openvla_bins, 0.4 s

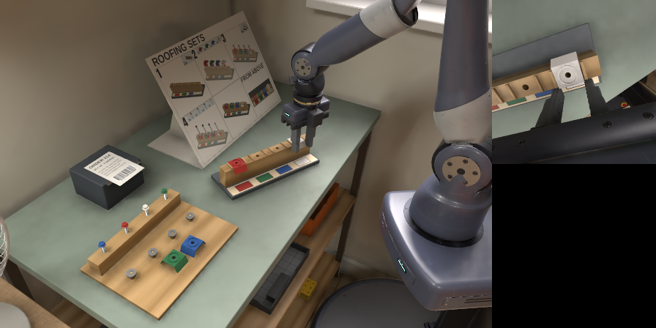R 142 -50 1060, -1 79 62, 84 -33 43, 33. Base. Camera 672, 1 -79 -61

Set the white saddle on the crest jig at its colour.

128 128 128 128 128 128 111 128 128 128
